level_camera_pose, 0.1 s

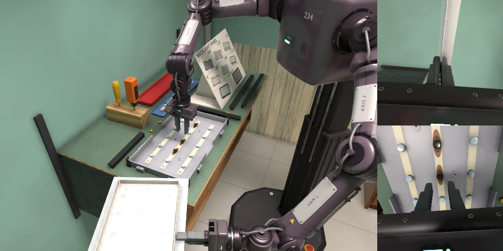R -31 684 901, 0 100 0, -90 0 44, 26. L -26 687 423, -100 0 5, 0 -100 -1, 1. Base. Camera 755, -1 59 81, 100 1 0
R492671475500600500410500544026 L494672356400500505500400499001 B500500500

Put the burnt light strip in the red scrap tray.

R492678475500600500410500544026 L494671356400499505501400499000
